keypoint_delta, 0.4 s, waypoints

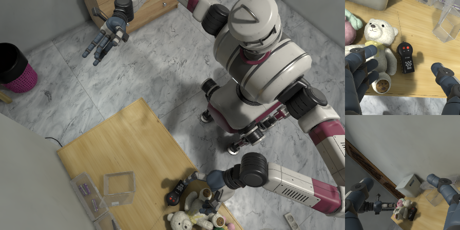R -229 624 501, -16 -19 -97, -76 65 0, 84, tips 0 -56 145, 23 102 129, 0 46 146, -23 102 129. L 81 818 52, -59 77 -23, -62 -25 74, 84, tips 0 56 146, 23 -46 147, 0 -46 147, -23 -46 147. Camera 973, 0 92 39, 100 0 0

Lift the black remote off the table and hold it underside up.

R447432467403485520472491524t500510500i500498502m500483499r500498502 L444513529551546486561523528t500492500i500504500m500504500r500504500
